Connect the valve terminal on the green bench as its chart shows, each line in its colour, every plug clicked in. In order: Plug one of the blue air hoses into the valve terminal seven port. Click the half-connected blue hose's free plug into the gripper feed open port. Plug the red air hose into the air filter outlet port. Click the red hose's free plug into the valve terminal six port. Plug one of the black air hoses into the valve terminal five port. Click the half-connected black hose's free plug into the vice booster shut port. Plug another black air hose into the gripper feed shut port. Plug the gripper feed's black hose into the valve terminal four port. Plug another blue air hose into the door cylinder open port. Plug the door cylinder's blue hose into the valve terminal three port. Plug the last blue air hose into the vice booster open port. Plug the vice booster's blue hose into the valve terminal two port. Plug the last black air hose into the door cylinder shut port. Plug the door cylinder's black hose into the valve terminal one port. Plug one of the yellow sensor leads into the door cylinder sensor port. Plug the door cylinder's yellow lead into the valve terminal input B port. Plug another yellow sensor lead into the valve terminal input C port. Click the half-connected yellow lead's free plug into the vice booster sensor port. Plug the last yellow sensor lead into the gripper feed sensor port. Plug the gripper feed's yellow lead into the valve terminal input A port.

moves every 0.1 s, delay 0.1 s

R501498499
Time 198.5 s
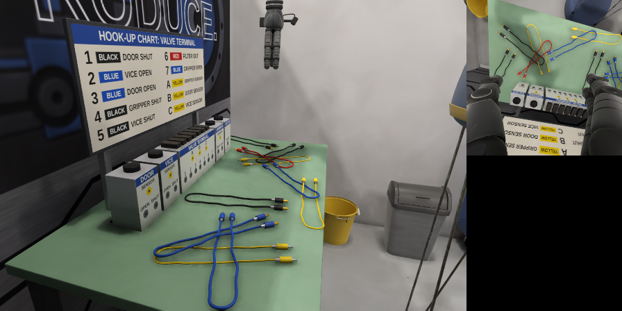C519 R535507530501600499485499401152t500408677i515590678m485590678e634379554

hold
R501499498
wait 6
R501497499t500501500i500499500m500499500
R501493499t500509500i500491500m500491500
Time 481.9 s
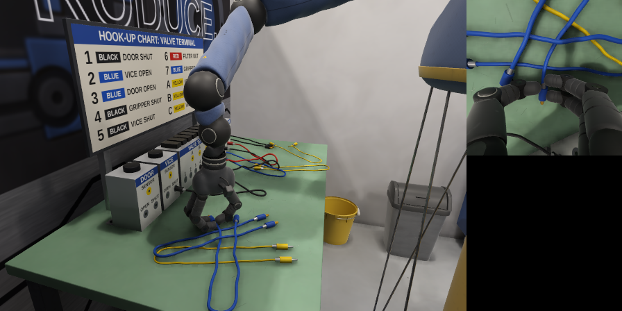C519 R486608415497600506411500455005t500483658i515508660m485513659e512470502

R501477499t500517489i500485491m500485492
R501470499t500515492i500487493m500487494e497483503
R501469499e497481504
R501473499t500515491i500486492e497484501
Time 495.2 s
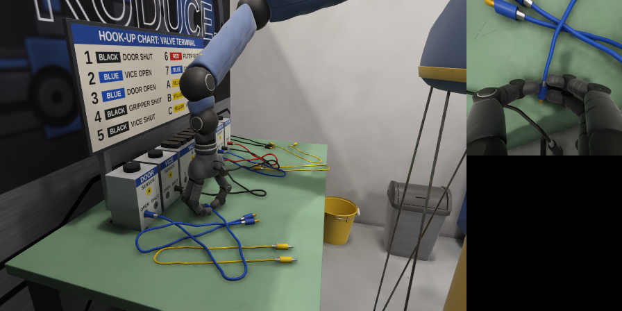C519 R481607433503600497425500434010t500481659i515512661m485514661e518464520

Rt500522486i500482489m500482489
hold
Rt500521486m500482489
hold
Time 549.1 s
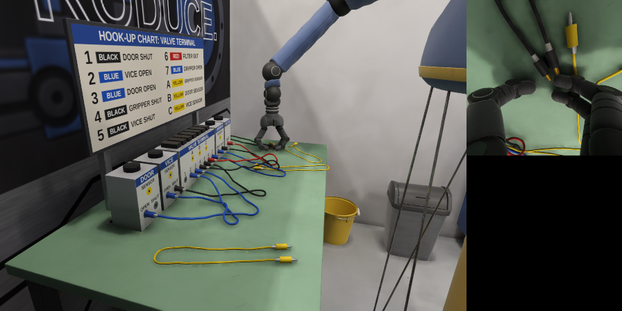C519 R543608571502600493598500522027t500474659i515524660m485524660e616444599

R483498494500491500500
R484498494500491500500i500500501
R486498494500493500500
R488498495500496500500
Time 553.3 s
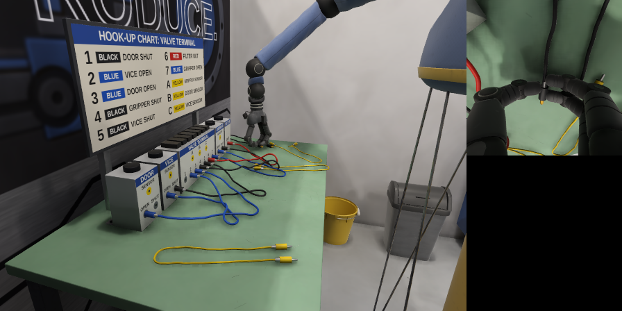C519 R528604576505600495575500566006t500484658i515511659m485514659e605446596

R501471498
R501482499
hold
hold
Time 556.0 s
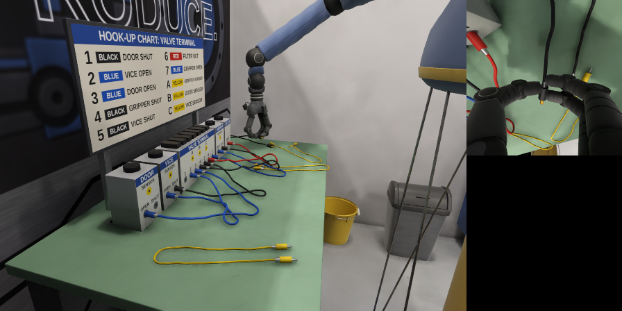C519 R528594576505600495575500566006t500484658i515511659m485514659e611443598

hold
Ri500487493
hold
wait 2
Re500506499
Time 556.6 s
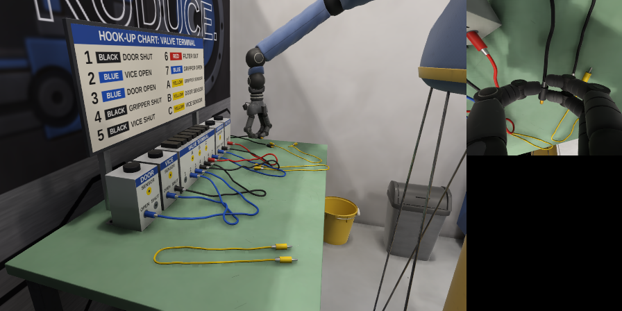C519 R528594576505600495575500566006t500484658i515511660m485514660e611443598

hold
Re503508500
hold
Re502506500
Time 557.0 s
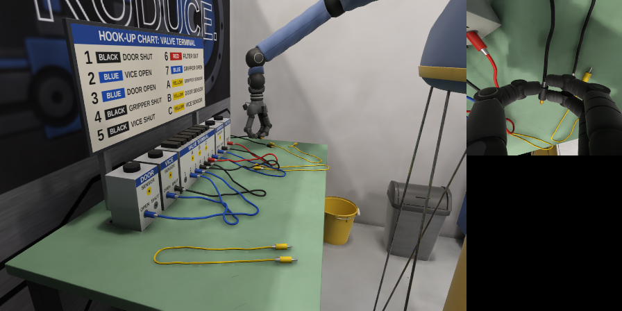C519 R528594576505600495575500566006t500484658i515511660m485514660e612445598

hold
Re500507499
hold
Re500509499
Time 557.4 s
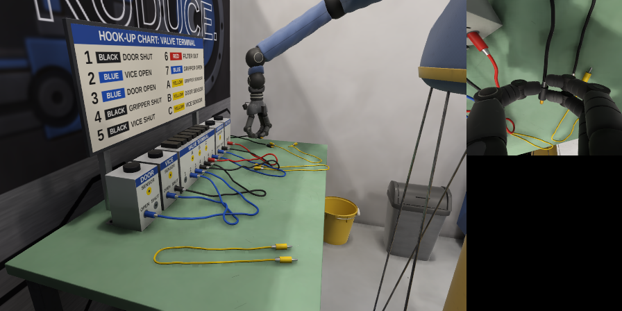C519 R527593576505600495575500566006t500484658i515511660m485514660e613447598

hold
hold
Re502505500
hold
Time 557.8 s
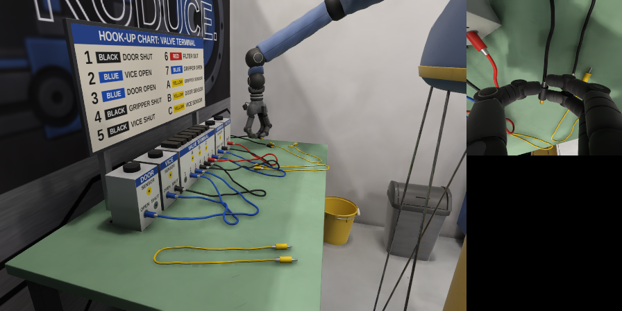C519 R527594576505600495575500566006t500484658i515511660m485514660e614448598

R502498499e501508499
Re500507499
hold
Re500509499
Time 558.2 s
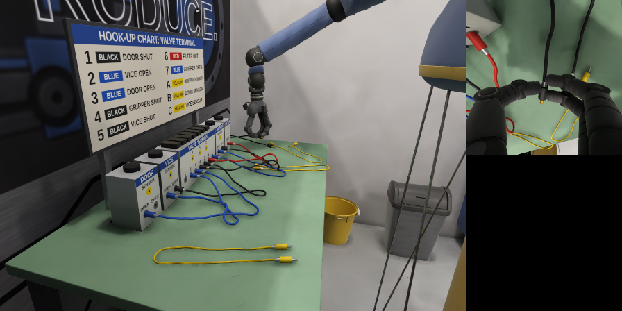C519 R528594576505600495575500566006t500484658i515511660m485514660e615450598

hold
Re502509499
hold
hold
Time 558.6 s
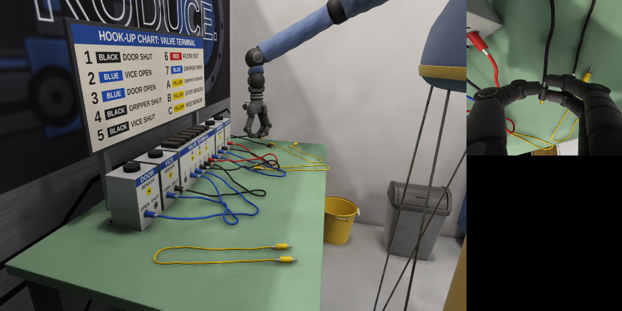C519 R528594576505600495575500566006t500484658i515511660m485514660e616452598

Re502507500
hold
Re501509499
R500497499
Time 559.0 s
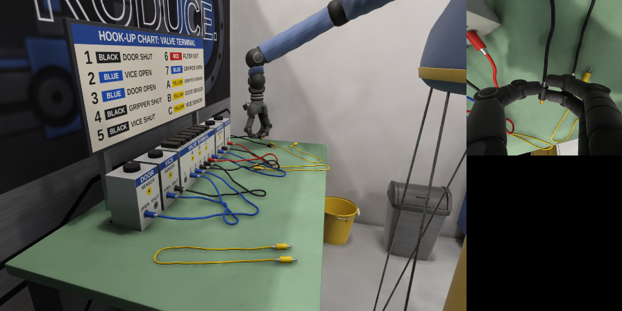C519 R528594576505600495575500566006t500484658i515511660m485514660e617454598

Re502508499
hold
Re502509499
hold
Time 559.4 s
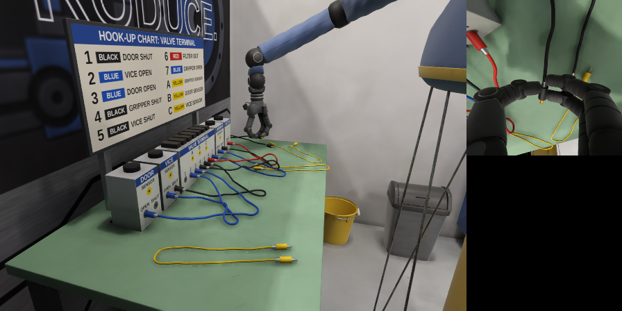C519 R528594576505600495575500566006t500484658i515511660m485514660e618456598

Re502509499
Re503510499
hold
Re501511498
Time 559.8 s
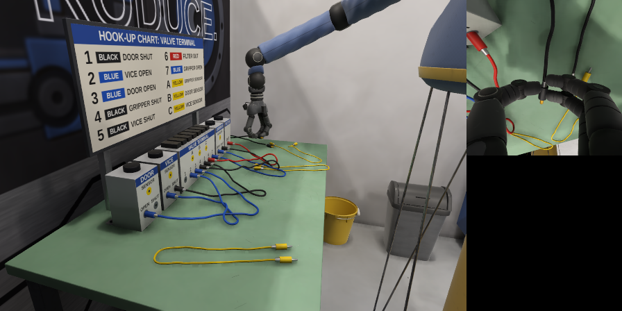C519 R528594576505600495575500566006t500484658i515511660m485514660e619459598

hold
Re503512498
hold
Re503513498
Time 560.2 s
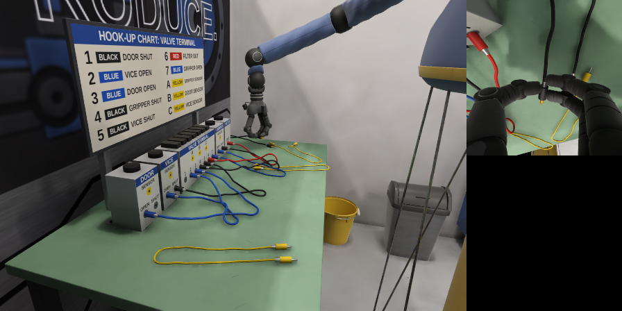C519 R528594576505600495575500566006t500484658i515511660m485514660e621462598

Re504513498
Re503515497
R501496499
R502490499500501500500e501505499
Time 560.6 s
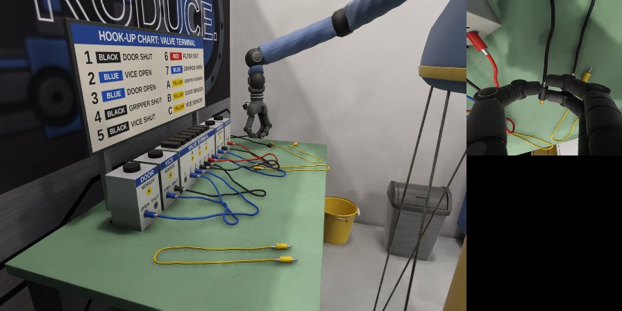C519 R528594576505600495575500566006t500484658i515511660m485514660e622465597

R502480500499502499500
R504469501498503498500
R504459502497505498500t500516490i500486492m500485492
R506448503496507497500t500517490i500485492m500484492
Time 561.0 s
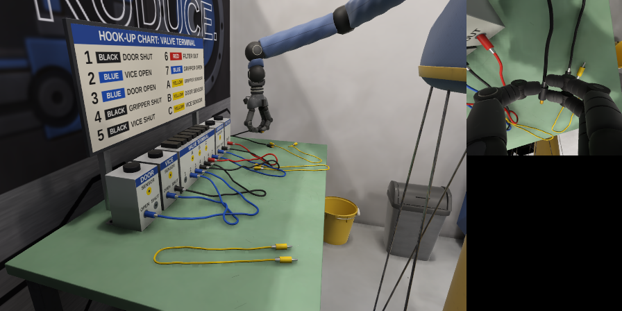C519 R528584577506600493577500563006t500484658i515511660m485514660e624462598

R507440503494509496500t500519488i500484490m500483490
R507436503493510495500t500521486i500482489m500481489
R508436501493510495500
R509432499494511496500
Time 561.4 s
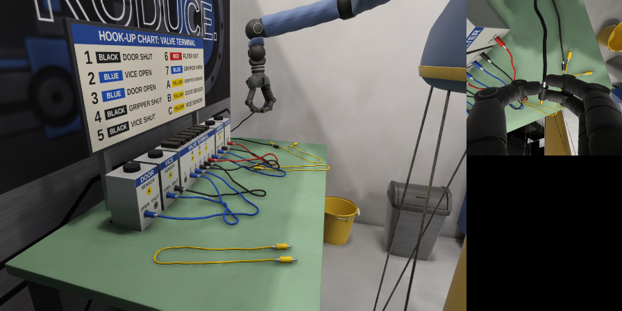C519 R531560578509598484585500553005t500484658i515511660m485513660e626447600

R511429496494513497500t500521486
R513429492494515497500
R514433488494516498500
R515433485495516499500
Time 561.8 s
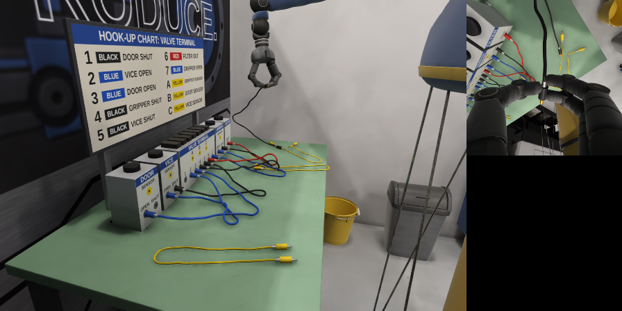C519 R535532576509596475594500535005t500484658i515511660m485513660e632425601

R516431484495517499500
R517429482494518499500
R517429481494518499500
R516431479495518500500
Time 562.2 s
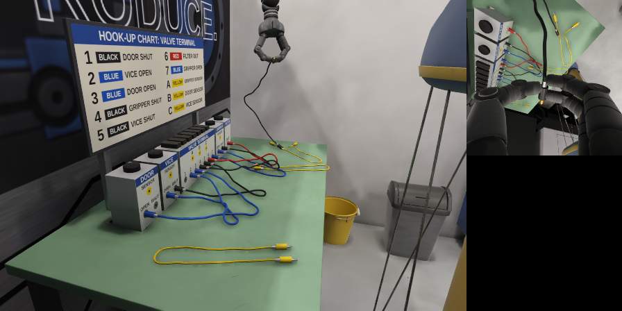C519 R542504569503595468599500511005t500484658i515511660m485513660e645400597

R515436477495518500500
R512441476496517500500e534473487
R510448475497515500500e528471485
R508456476498513500500e524478487
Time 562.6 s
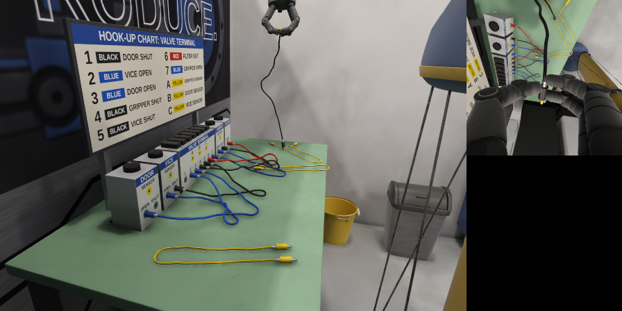C519 R547479560495593464599500486005t500484658i515511660m485513660e661387592

R507463478498511500500e520485490
R505471482498508500500e516480488
R504476486499506500500e512479488
R503484489499504500500e507488493
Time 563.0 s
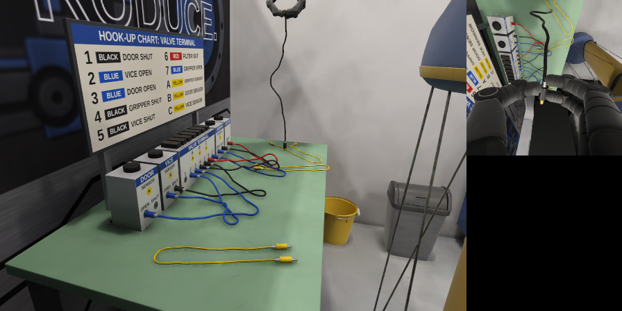C519 R549465552489593465596500471005t500484658i515511660m485513660e670377586

Rt500519489i500484491m500483491
Rt500515491i500487493m500486493
hold
Rt500516491
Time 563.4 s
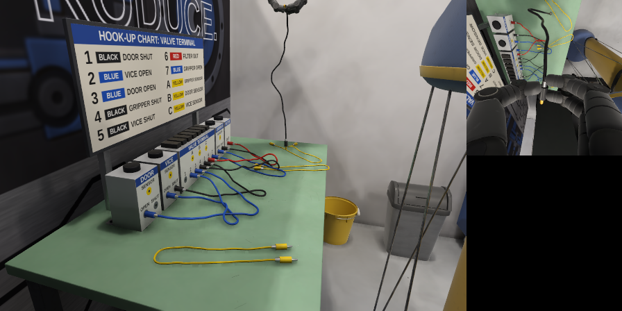C519 R549462550489593464595500469006t500484658i515511660m485513660e672374584

hold
hold
hold
hold
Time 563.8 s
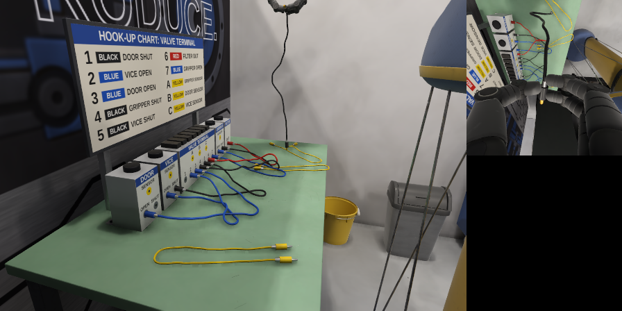C519 R549462550488593464595500469006t500484658i515511660m485513661e672374584

hold
hold
hold
hold
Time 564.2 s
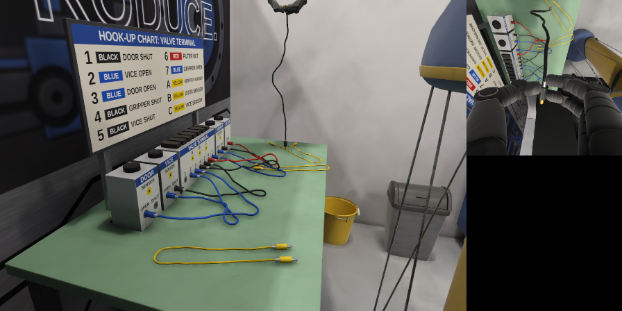C519 R549462550488593464595500469006t500484658i515511660m485513661e672374584

hold
hold
hold
hold
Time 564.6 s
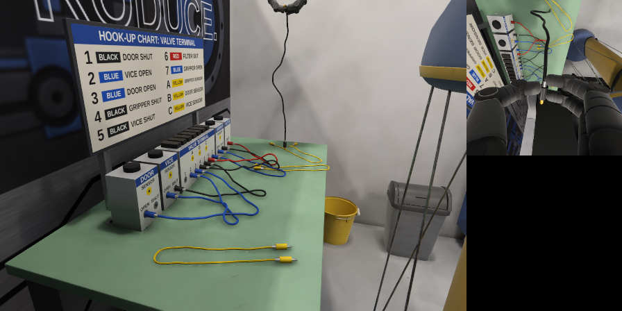C519 R549462550488593464595500469006t500484658i515511660m485513661e672374584

hold
hold
hold
hold
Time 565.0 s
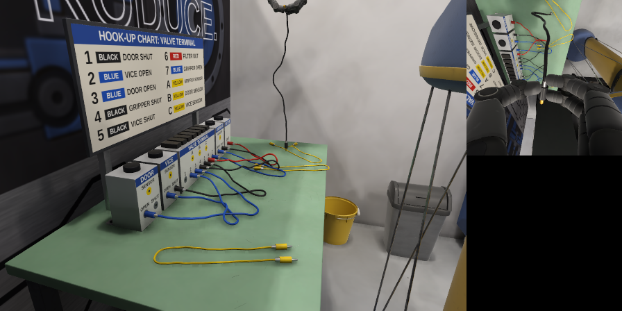C519 R549462550488593464595500469006t500484658i515511660m485513661e672374584

hold
hold
hold
hold
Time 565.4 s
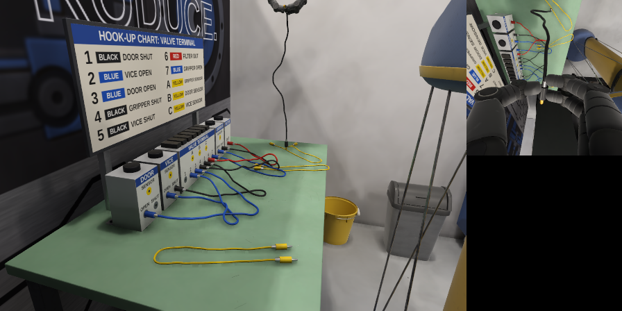C519 R549462550488593464595500469006t500484658i515511660m485514661e672374584

hold
hold
hold
hold
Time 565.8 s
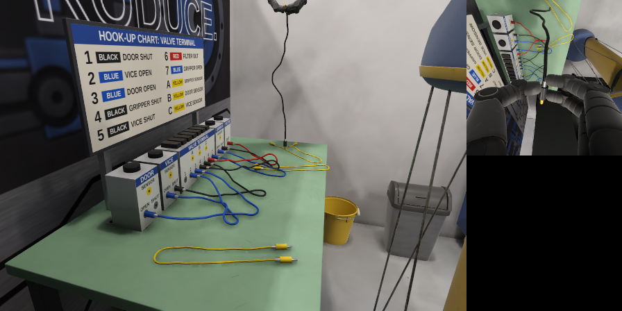C519 R549462550488593464595500469006t500484658i515511660m485514661e672374584

hold
hold
hold
hold
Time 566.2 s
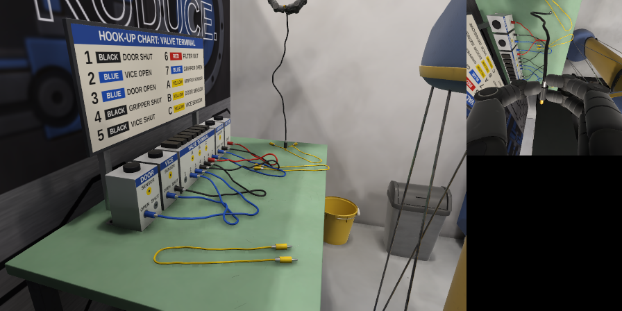C519 R549462550488593464595500469006t500484658i515511660m485514661e672374584

hold
hold
hold
hold
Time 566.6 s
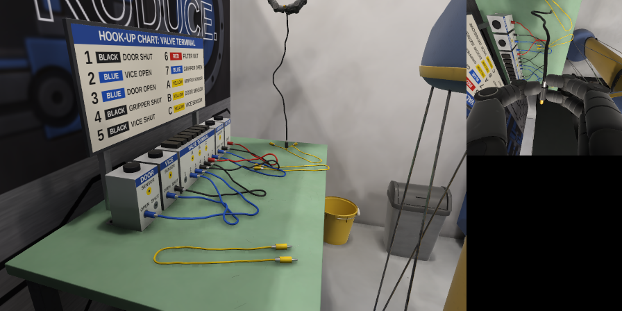C519 R549462550488593464595500469006t500484658i515511660m485514661e672374584

hold
hold
hold
hold
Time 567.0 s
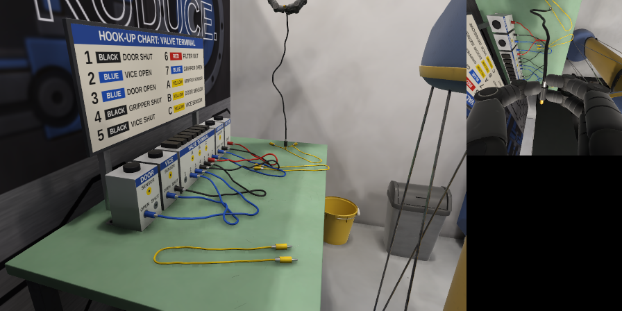C519 R549462550488593464595500469006t500484658i515511660m485514661e672374584

hold
hold
hold
hold
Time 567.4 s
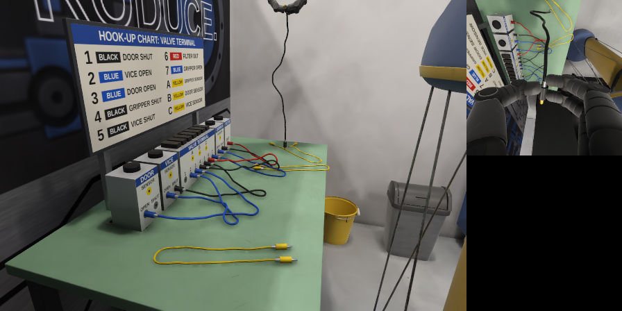C519 R549462550488593464595500469006t500484658i515511660m485514661e672374584

hold
hold
hold
hold
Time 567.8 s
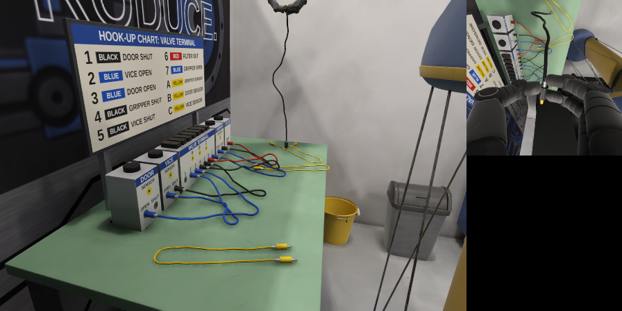C519 R549462550488593464595500469006t500484658i515511660m485514661e672374584

hold
hold
hold
hold
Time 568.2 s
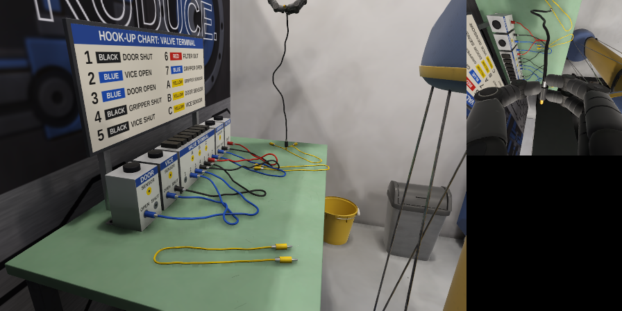C519 R549462550488593464595500469006t500484658i515511660m485514661e672374584

hold
hold
hold
hold
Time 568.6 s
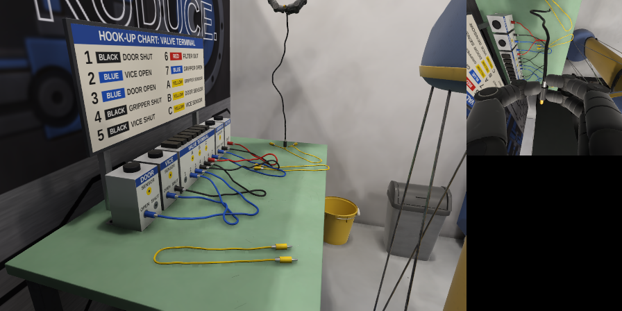C519 R549462550488593464595500469006t500484658i515511660m485514661e672374584

hold
hold
hold
hold
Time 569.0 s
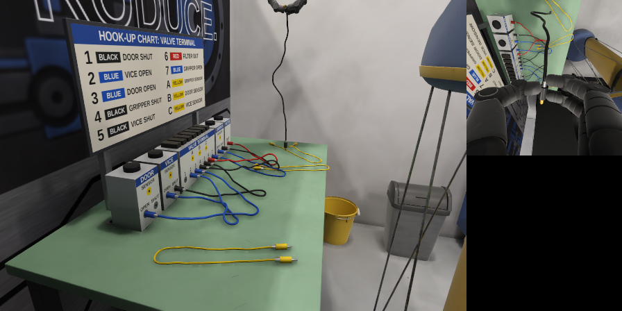C519 R549462550488593464595500469006t500484658i515511660m485514661e672374584

hold
hold
hold
hold
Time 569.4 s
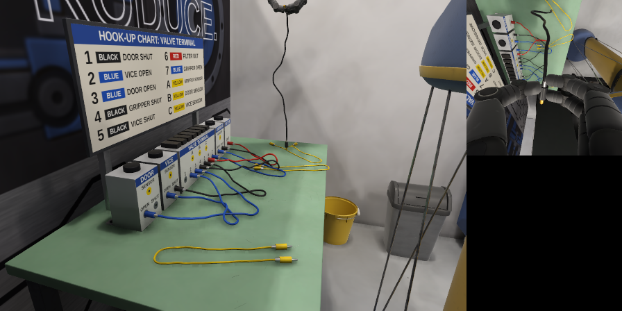C519 R549462550488593464595500469006t500484658i515511660m485513661e672374584

hold
hold
hold
hold
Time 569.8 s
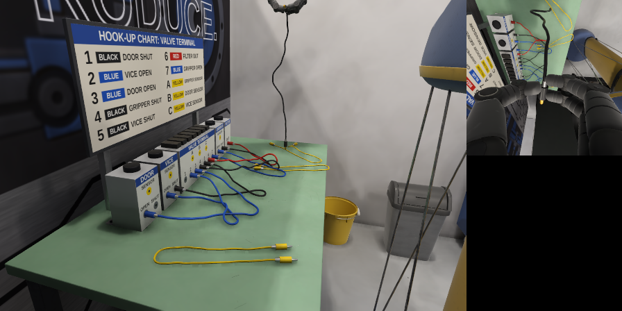C519 R549462550488593464595500469006t500484658i515511660m485513661e672374584

hold
hold
hold
hold
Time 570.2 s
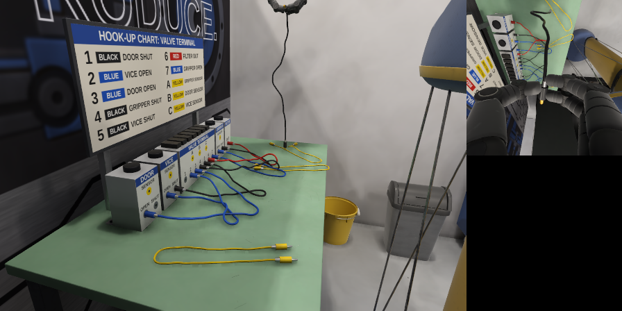C519 R549462550488593464595500469006t500484658i515511660m485513661e672374584

hold
hold
hold
hold
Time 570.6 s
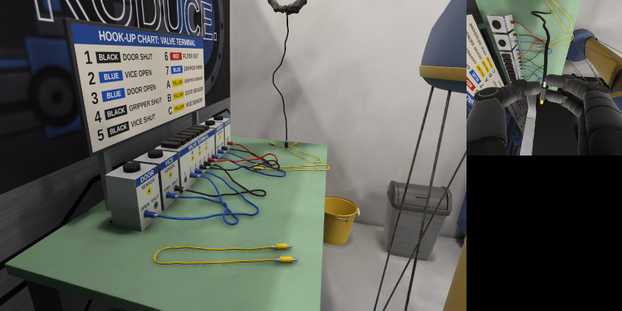C519 R549462550488593464595500469006t500484658i515511660m485513661e672374584

hold
hold
hold
hold
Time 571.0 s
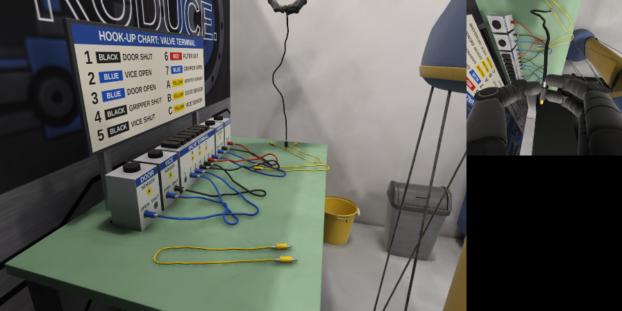C519 R549462550488593464595500469006t500484658i515511660m485513661e672374584

hold
hold
hold
hold
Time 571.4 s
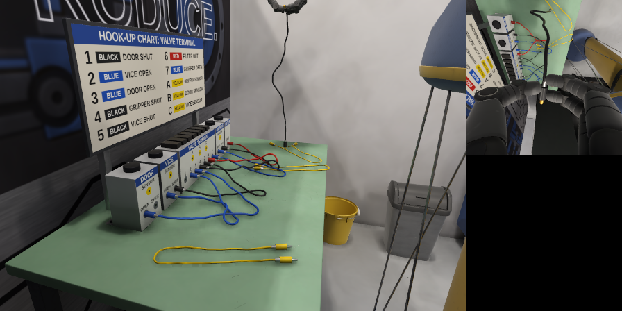C519 R549462550488593464595500469006t500484658i515511660m485513661e672374584

hold
hold
hold
hold
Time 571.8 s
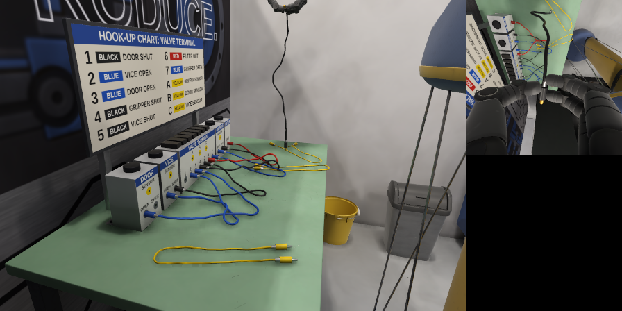C519 R549462550488593464595500469006t500484658i515511660m485513661e672374584

hold
hold
hold
hold
